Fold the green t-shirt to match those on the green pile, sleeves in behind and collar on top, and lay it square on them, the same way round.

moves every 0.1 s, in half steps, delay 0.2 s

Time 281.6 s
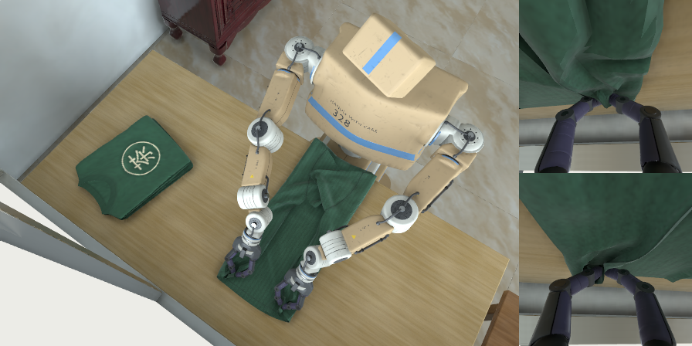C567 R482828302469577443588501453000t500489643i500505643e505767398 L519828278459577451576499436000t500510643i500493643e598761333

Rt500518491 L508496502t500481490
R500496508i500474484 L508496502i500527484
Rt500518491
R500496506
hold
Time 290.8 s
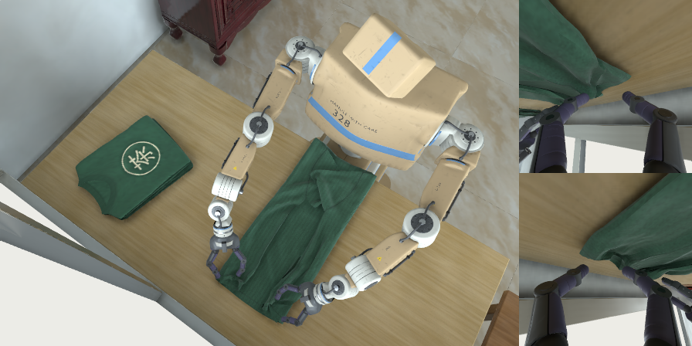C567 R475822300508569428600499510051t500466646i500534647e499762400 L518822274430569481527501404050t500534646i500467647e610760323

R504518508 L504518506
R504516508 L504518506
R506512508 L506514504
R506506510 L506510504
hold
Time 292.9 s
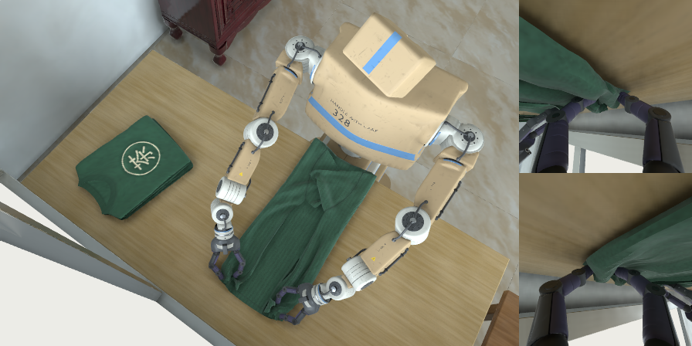C567 R475829300508569428600499510032t500473646i500522645e501768400 L518829275430569481527501404032t500526646i500478645e607765326

Rt500501500i500502501 Lt500501500i500497501
Rt500507498i500493499 Lt500493499i500508499
Rt500512497i500485496 Lt500485496i500519495
Rt500515496i500479494 Lt500479493i500529489
Rt500511497i500482495 Lt500482494i500526490
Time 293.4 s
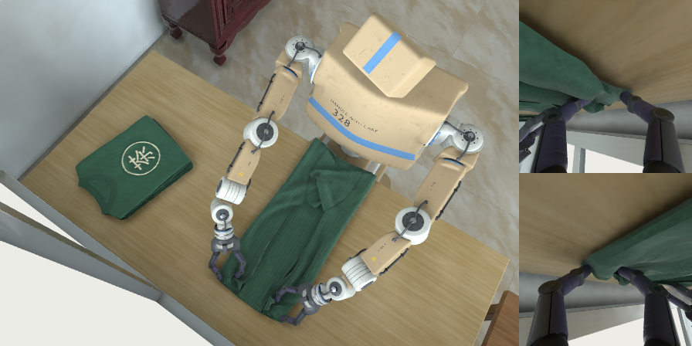C567 R476829300508569428600499510038t500472646i500527646e501768400 L518829275430569481527501404040t500529646i500473646e607765326

Rt500506499i500491498 Lt500492499i500512497
Ri500497500 Lt500497501i500504501
Rt500499501i500502502 Lt500500501i500500502
Rt500495502i500508503 Lt500505502i500492503
Rt500493503i500512504 Lt500508502i500487504
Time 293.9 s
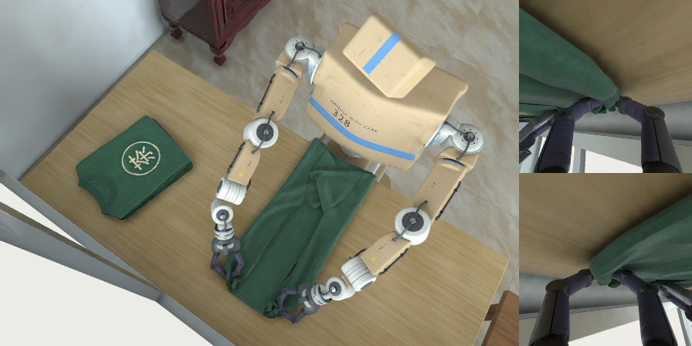C567 R476829300508569428600499510007t500485643i500509642e501768400 L518830275430569481527501404004t500513643i500493642e608765326

Rt500493502i500512504 Lt500509502i500486504
Rt500494501i500511503 L504498506t500508502i500487504
Rt500498501i500507503 Lt500503502
Ri500503501 Lt500498500i500500501
Rt500506499i500495499 Lt500492498i500509498
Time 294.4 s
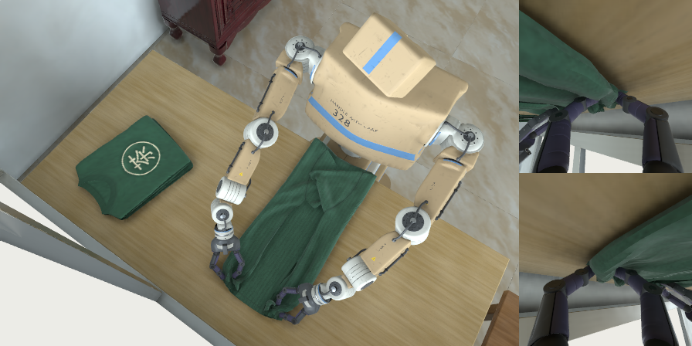C567 R475829300508569428600499510024t500478646i500519646e501768400 L518829274430569481527501404024t500522646i500482645e608765326

Rt500510497i500487496 Lt500488496i500516495
Rt500513495i500482494 Lt500488496i500518494
Rt500513495i500481493 Lt500491497i500514495
Rt500510497 Li500508498
Rt500508498i500490497 Lt500496499i500506498
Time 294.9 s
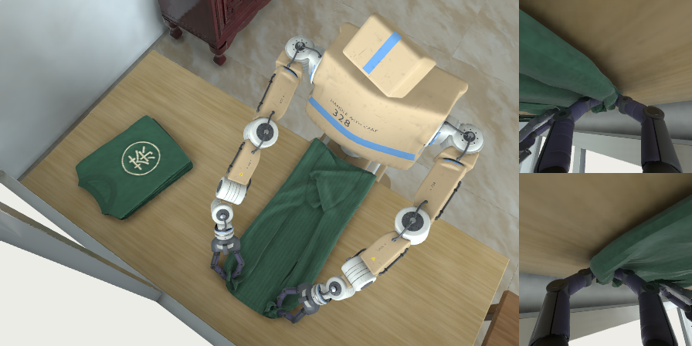C567 R476829300508569428599499510008t500486644i500510643e501768400 L518830275430569481527501404005t500513643i500492643e607765326

Rt500506499i500492498 Lt500497500i500504499
Rt500509497i500487495 Lt500493498i500509496
Ri500488495 Lt500492498i500511496
Rt500516492i500479489 Lt500486494i500519490
Rt500520490i500473485 Lt500481491i500526485
Rt500520489i500472484 Lt500480490i500527484
Li500528484
Rt500520489
Li500528483
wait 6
Li500529483
hold
R504494508 L504496506
R502486510500500504500 L504488506498502498500
R504478512500498506500e494480498 L506478508494504498500t500480489
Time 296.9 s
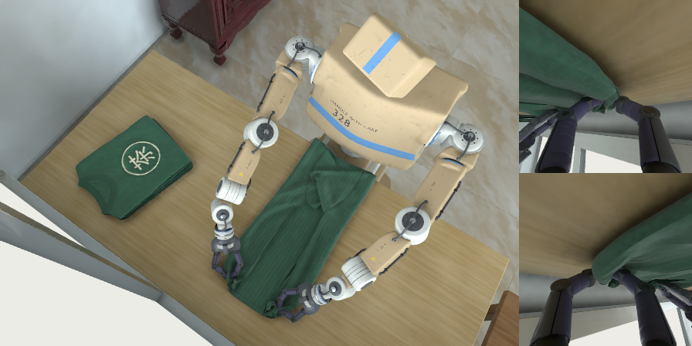C567 R476829300508569428599499510002t500489644i500508644e501768400 L518829275430569481527501404001t500511644i500493644e607765326

R512470516500494506500e482476505 L506464510492506498500
R519460521500492508500e451482523 L510454510492508498500
R517446525500490512500i500472483e429492540 L510450512490510496500
R513436526500486516500 L510444514486512496500
R515440524500484516500 L512446516482514493500e518458491
